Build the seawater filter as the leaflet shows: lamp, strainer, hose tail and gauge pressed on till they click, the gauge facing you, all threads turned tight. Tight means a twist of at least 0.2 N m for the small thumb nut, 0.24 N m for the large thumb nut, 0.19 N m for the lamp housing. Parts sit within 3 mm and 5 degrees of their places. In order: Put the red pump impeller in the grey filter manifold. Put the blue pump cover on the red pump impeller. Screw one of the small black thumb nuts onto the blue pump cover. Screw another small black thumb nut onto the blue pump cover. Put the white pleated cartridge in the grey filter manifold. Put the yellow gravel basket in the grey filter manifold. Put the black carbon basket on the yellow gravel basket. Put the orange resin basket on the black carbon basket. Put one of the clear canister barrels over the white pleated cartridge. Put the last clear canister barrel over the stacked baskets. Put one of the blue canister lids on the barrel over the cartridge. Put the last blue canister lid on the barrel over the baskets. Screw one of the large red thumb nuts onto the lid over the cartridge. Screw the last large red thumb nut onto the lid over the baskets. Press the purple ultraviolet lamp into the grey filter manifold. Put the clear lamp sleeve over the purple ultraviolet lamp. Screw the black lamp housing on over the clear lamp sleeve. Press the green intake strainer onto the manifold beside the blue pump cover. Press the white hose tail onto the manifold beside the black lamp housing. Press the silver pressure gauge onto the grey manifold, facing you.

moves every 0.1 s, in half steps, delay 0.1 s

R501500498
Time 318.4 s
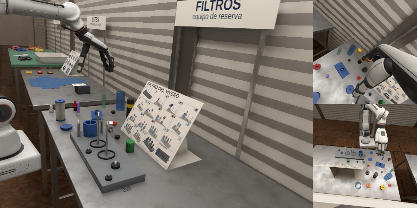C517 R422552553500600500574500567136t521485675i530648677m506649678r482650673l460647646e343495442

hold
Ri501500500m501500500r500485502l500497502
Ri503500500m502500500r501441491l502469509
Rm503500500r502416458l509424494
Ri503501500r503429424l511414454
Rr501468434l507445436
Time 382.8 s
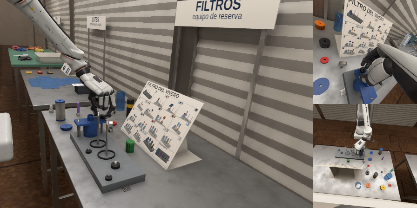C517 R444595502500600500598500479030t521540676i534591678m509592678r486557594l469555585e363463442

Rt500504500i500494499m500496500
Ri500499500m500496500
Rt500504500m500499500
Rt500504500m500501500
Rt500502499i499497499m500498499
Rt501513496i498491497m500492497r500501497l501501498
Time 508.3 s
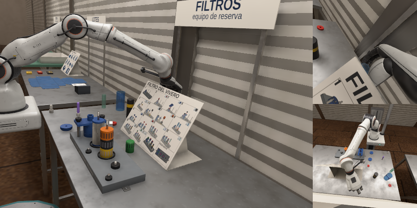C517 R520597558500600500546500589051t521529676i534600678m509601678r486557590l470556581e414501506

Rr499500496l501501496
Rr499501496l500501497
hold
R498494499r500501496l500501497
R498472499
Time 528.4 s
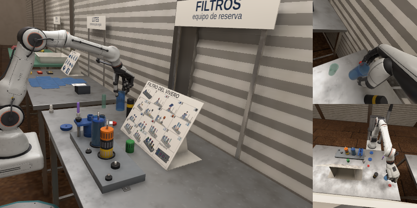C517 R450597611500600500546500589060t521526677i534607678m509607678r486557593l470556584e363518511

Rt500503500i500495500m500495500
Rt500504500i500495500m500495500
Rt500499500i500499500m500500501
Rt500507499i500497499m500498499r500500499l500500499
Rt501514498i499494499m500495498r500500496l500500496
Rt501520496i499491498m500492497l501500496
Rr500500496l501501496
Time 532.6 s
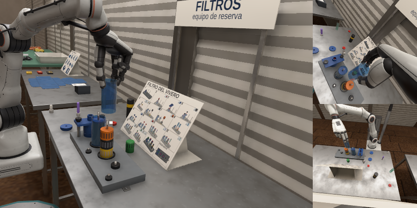C517 R460547459501600501546499589051t522529676i534602678m509601678r485561580l469560572e365517476

R501548469
R498544491
R499532498498502499500
R499514502
hold
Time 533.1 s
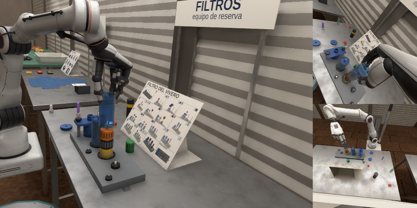C517 R460558450500600501546499589051t522529676i534602678m509601678r485561580l469560572e367518473

hold
hold
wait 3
R497500503
hold
hold
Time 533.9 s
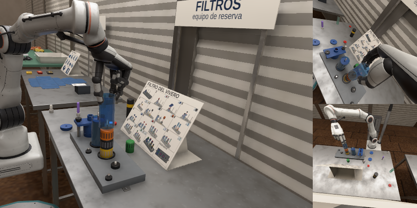C517 R460558450500600500547500588051t522529676i534602678m509601678r485561580l469560572e366518473

hold
R499500504
R498502506498500499500
R500504508
R500506506498500499500
R500506506
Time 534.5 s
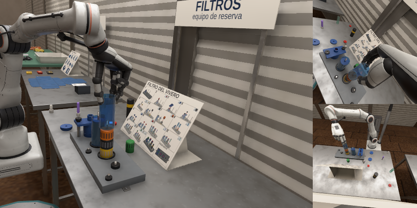C517 R461559451500600499547500588051t522529676i534602678m509601678r485561580l469560572e365518474

R499506504498500499500
R498508501
R498508501
R498506501
R498508501
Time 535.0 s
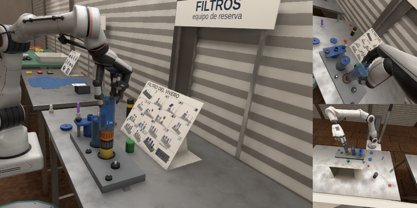C517 R461562451500600498547501588051t522529676i534602678m509601678r485561580l469560572e364517475

R499506502
R499502502
hold
hold
R498518499
R498538499
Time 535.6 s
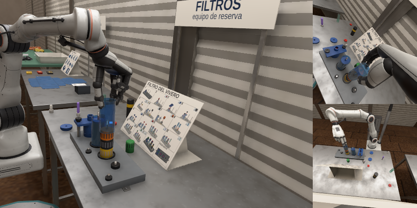C517 R461563451500600498547501588051t522529676i534602678m509601678r485561580l469560572e364517475

R498554499
R498560501
R498564501
R498560501
R498554501
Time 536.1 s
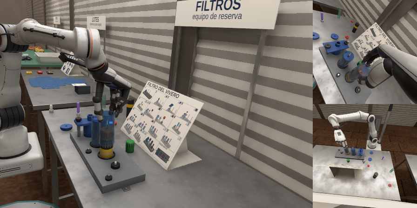C517 R461578451500600498547501588051t522529676i534602678m509601678r485561580l469560572e363517476

R498544501
R498534499
R498522499
R498512501
hold
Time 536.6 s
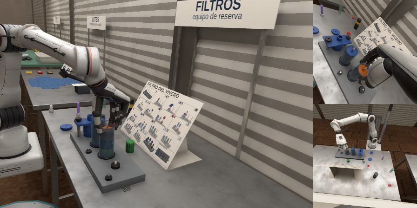C517 R461589451500600498547501589051t522529676i534602678m509601678r485561580l469560572e363517475

hold
hold
R499498502
Rm499491496
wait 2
Rt501511498i499494499m500494498
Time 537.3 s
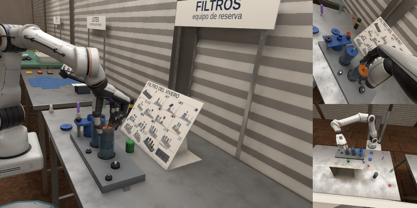C517 R461589451500600498547501589051t522529676i534602678m509601677r485561580l469560572e363517476

Rt500502500i500499500m500499500
Rt500499500i500501500m500501501
Rt500499500i500502500m500502500
R498500499t500499500i500502500m500502500
Rt500498500i500503500m500503500
Rt500493500i500507500m500508500r501498503l500498503
Rt500494500i500507500r501496505l500498504
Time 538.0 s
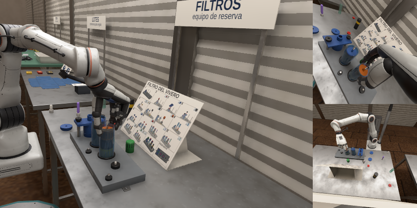C517 R461589451500600498547501589058t522526677i534606678m509605678r485561580l469560572e363517476

Rt500497500r501497508l500497508
Rl500499505
Rl501501504
Rr499500503l501500502
Rr499500503l501500502
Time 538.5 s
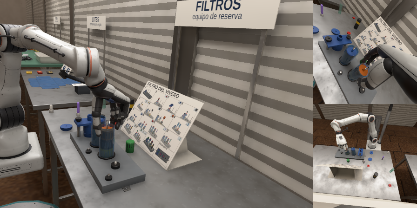C517 R461589451500600498547501589069t521521677i534612678m509611678r486557588l469557580e363517476

Rl500500502
Rr500500503l501500502
R499490502r500500503
R499468502l501499501
R497446510500498500500l500499501
R496436528
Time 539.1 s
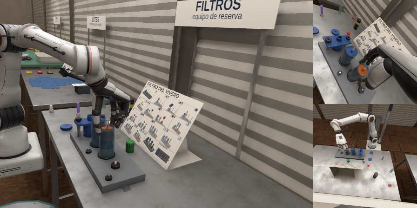C517 R461587451501600498547501589069t521521677i534612678m509611678r486557593l470557584e363517476

R495440553500494500500t500497500i500503500m500503500
R491464581499490502500
R490488601501488502500
R487498611502486501500
R484504606502486501500
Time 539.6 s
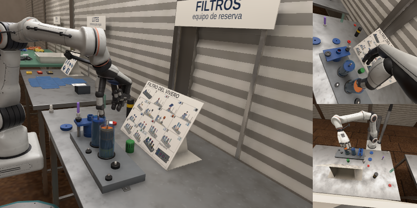C517 R459575468500600498540502592074t521519677i534614678m509614678r486557593l469556584e358515481

R475512601502484501500
R468520599502482499500
R458524596504482499500
R453530593504482501500
R448536587502482501500
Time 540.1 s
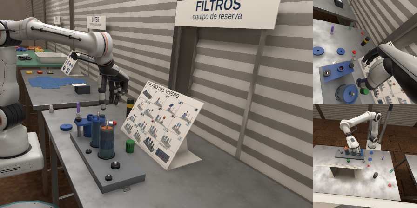C517 R452579495500600498526502597074t521519677i534614678m509614678r486557593l469556584e349513488

R443540584502482501500
R438544578504482499500
R439550574504482499500
R440554570504484501500
R443558567503484503500
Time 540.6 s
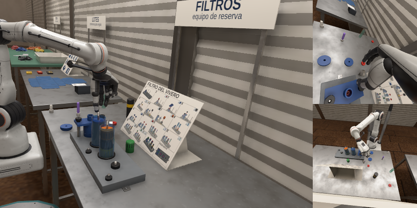C517 R437591517501600498509502600074t521519677i534614678m509614678r486557593l469556584e337513490

R451564557504486501500
R460566547502490501500
R472560532502492501500
R484552518
R491542508504496499500
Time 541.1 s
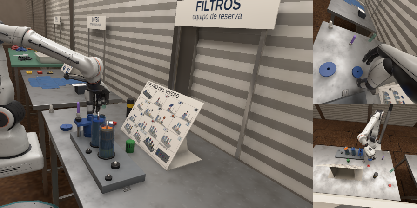C517 R425607532499600498497502600074t521519677i534614678m509614678r486557593l469556584e334513489

R498528501
hold
R500502500
hold
hold
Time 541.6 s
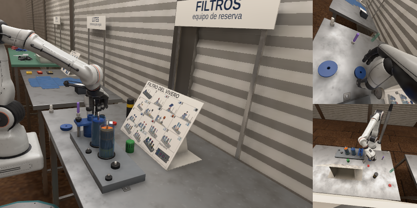C517 R424614533500600500495500600074t521519677i534614678m509614678r486557593l469556584e336513489

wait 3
R501498496
hold
R501500498
hold
hold
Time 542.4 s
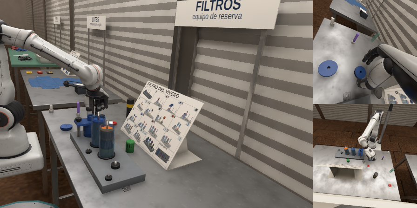C517 R424614533500600500495500600074t521519677i534614678m509614678r486557593l469556584e336513489

R502518499
R505536497t500502500i500498500m500498500
R503538497t500506500
R501526498t500502500
R498514499
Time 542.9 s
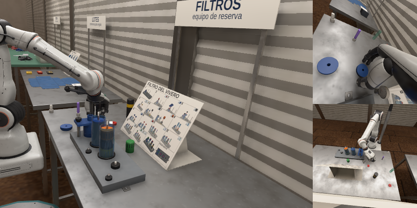C517 R425620533499600500495500600069t521522677i534613678m509613678r486557593l469556584e340513490

hold
hold
Rt500502500i500497500m500498500
Rt500504500i500495500m500495500
Rt500504500i500495500
Rt500504500i500495500m500495500
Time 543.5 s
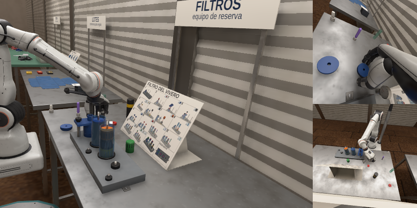C517 R425622533500600500495500600066t521523677i534610678m509610678r486557593l469556584e340513490

Rt500504500i500495500m500496500
Rt500504500i500495500m500496500
Rt500504500i500495500m500496500
Rt500504500i500495500m500496500
Rt500499500i500495500m500495500
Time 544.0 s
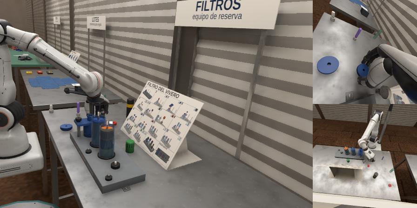C517 R425622533500600500495500600053t522529677i534602678m509604678r486557593l469556584e340513490

Rt500504499i500498499m500499499
Rt501512498i499496499m500497499r500500497l501500497
Rt501520496i499494498m500495498r500500496l501501496
Rt501519496i499492498m500493498r500500496
Rt501518497i499490498m500491498r500500496l501501496
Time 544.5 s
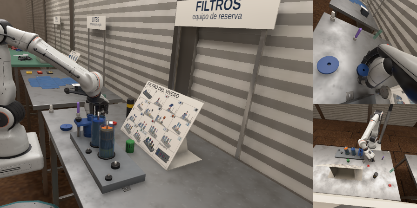C517 R425622533500600500495500600049t521531676i534601678m509602678r486557590l470557581e340513490

Rr500500496
Rr500501496l501501497
Rr500501496l500501497
R500494500
R501476498r500501496l500501497
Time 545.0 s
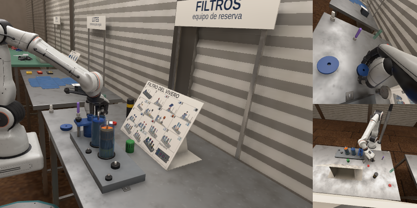C517 R425622533500600500495500600049t521531676i534600678m509601678r486558584l470558576e340513490

R501452496
R506430487498502499500t502518496r500501497l500501497
R513418477500504500500r499502498
R519416462500506500500
R525420449499506502500
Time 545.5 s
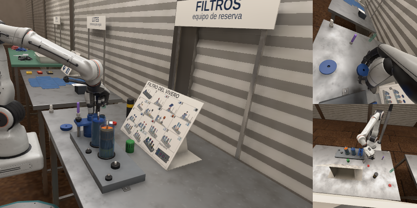C517 R427606529501600500497500600049t521531676i534600678m509602678r486559580l469560573e335513489

R530426440499506502500r500502499
R534436433498508501500
R535440427498508501500
R536448425498506501500
R540452420498506501500
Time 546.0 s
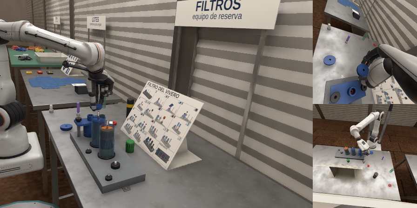C517 R435587512501600501504499600049t521531676i534600678m509602678r486561579l469560572e336513490

R540454418498508501500
R540456418498508501500
R538460417498506501500
R537466421498506501500
R535472429
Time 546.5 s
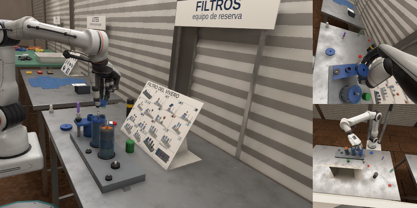C517 R445575490500600501510499599049t521531676i534600678m509601678r486561579l469560572e348513488

R530482440498504499500
R523492450
R514502466
R510510480
R505508491
